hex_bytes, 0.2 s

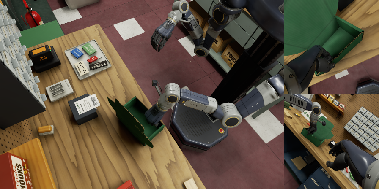R 138 837 739, -26 88 -39, -51 -47 -72, 26, tips 15 26 125, 21 68 126, 4 67 125, -12 68 122, -28 70 109. L 107 971 388, 21 97 13, 81 -25 52, 0, tips 14 -41 124, 18 -54 125, 4 -53 125, -13 -48 120, -27 -51 109. Base. Camera 1899, 4 88 47, 100 -5 0

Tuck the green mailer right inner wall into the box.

800800800800800800B8D800800800800800800800800800800800800800800800800800800800800800FFF7F992988E7FB73A8577F97DB80F7F07CD80C800800800800800800
